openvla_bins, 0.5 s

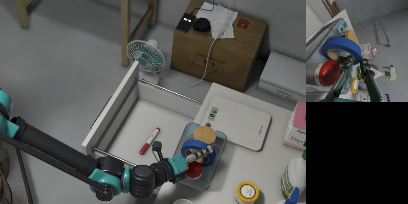R 161 158 1560, 75 -27 60, 50 -35 -79, 19. Camera 1659, 4 -59 -80

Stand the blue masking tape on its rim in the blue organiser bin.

127 133 135 128 128 128 0
